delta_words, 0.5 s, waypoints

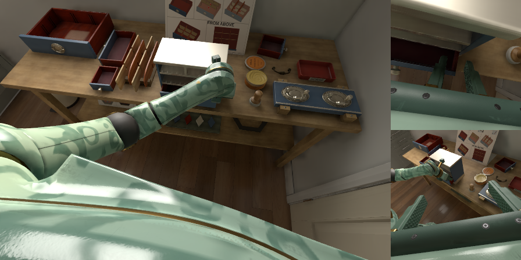R 421 167 173, -56 45 69, 77 -1 63, 110. L 82 551 452, 8 87 48, 99 0 -17, 32. Base. Head 19 62. Camera 650, 0 88 47, 100 0 0

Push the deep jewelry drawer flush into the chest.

R up 1 L left 90 near 30 tipaway 9 tipright 1 B500500500
